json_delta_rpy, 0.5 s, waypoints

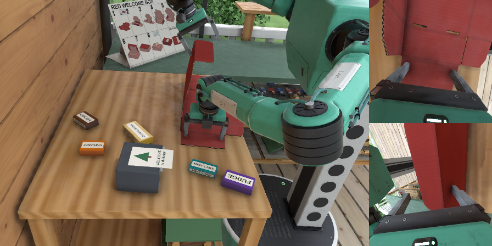R 464 -94 229, -55 3 -84, 84 -4 -55, 110. L 455 183 17, -1 -25 -97, -100 6 0, 110. Base. Camera 571 1011 605, -5 -83 -55, -100 0 8

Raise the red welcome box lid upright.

{"right": {"position": {"x": -84.2, "y": 5.8, "z": -80.3}, "rotation": {"roll": 0.7, "pitch": 9.6, "yaw": 0.1}}, "left": {"position": {"x": -0.2, "y": 0.3, "z": -13.2}, "rotation": {"roll": 0.0, "pitch": -0.4, "yaw": 0.3}}}
